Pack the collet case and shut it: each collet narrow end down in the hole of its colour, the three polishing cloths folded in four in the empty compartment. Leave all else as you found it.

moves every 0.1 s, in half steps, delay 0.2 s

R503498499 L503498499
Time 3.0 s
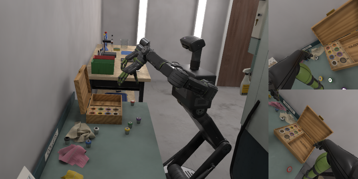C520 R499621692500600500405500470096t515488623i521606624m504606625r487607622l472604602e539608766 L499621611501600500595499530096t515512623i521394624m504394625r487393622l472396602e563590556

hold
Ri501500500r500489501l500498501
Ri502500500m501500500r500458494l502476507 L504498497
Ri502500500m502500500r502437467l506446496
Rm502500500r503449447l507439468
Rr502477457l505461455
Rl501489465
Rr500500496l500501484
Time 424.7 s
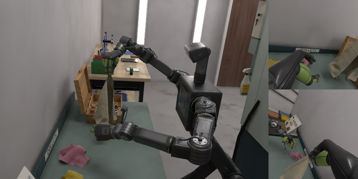C520 R471595571487595471439469427000t516545624i523550626m506545624r490543556l478542551e526587664 L471652517492557582600504507044t515483624i524424626m506424626r490460566l479461559e570628450

hold
hold
hold
hold
hold
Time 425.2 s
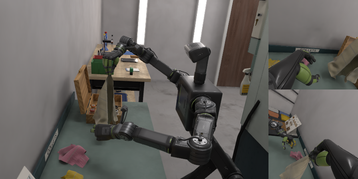C520 R471596571487595471439469427000t516545624i523550626m506545624r490543556l478542551e526587665 L471652517492557582600504507044t515483624i524424626m506424626r490460566l479461559e570628450

hold
hold
hold
hold
hold
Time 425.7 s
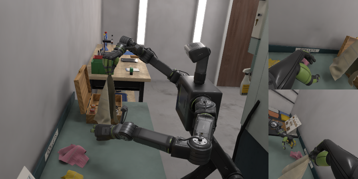C520 R471596571487595471439469427000t516545624i523550626m506545624r490543556l478542551e526587665 L471652517492557582600504507044t515483624i524424626m506424626r490460566l479461559e570628450

hold
hold
hold
hold
hold
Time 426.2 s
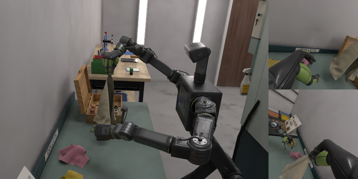C520 R471596571487595471439469427000t516545624i523550626m506545624r490543556l478542551e526587665 L471652517492557582600504507044t515483624i524424626m506424626r490460566l479461559e570628450

hold
hold
hold
hold
hold
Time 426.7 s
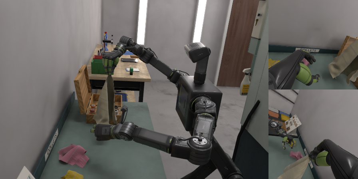C520 R471596571487595471439469427000t516545624i523550626m506545624r490543556l478542551e526587665 L471652517492557582600504507044t515483624i524424626m506424626r490460566l479461559e570628450

hold
hold
hold
hold
hold
